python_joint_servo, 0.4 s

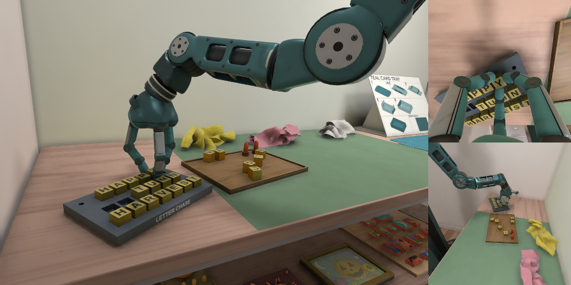R joints -8 22 73 22 -61 145, 555 106 40, 0 0 -100, -79 -62 0, 20, tips 0 -18 152, 13 8 152, -18 11 152. Torso joints 751. Camera 109 419 248, 64 -72 -26, -73 -68 6
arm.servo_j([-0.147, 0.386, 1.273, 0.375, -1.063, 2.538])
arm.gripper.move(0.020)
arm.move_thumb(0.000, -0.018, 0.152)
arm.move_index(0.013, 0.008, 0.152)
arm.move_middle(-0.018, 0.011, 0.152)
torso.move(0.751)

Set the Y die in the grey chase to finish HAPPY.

arm.servo_j([-0.147, 0.386, 1.262, 0.378, -1.053, 2.534])
arm.gripper.move(0.005)
arm.move_thumb(0.000, -0.008, 0.147)
arm.move_index(0.006, 0.005, 0.148)
arm.move_middle(-0.004, 0.008, 0.146)
